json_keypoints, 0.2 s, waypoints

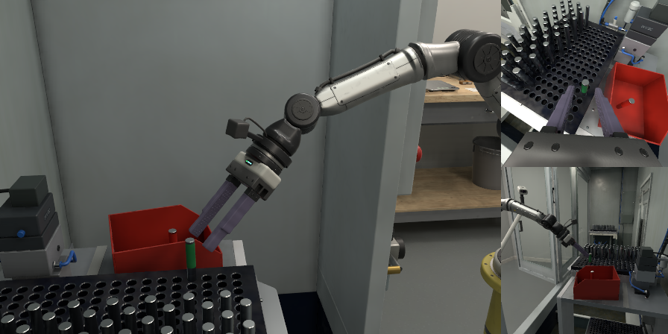R 649 110 1070, 66 30 -69, 41 -91 0, 40. Camera 645 735 1431, -10 -92 -37, -99 11 0
{"arm": {"points": [569.2, 73.8, 1152.7, 636.3, 137.2, 1070.4, 661.0, 82.4, 1070.3]}}

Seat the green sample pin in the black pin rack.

{"arm": {"points": [587.6, 86.2, 1133.1, 656.1, 147.4, 1050.2, 679.4, 92.0, 1050.4]}}
